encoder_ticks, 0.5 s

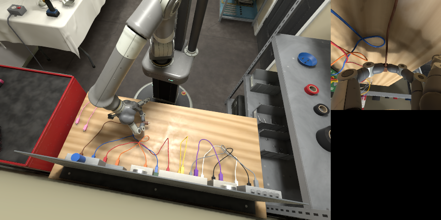R joints -26 24 -44 117 -111 -85 -36, 478 41 895, -12 50 -86, -96 -29 -4, 6, tips 0 -16 157, 30 120 161, 0 13 159, -30 126 155. Torso joints 644. Base. Camera 760 216 1666, -45 -11 -89, -30 95 3
1754,2317,1545,3385,788,1082,1635,6,0,-16,157,30,120,161,0,13,159,-30,126,155,644,0,0,2048

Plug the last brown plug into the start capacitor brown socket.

1774,2181,1508,3524,951,1287,1609,0,0,3,144,30,124,158,0,-18,136,-30,126,156,644,0,0,2048
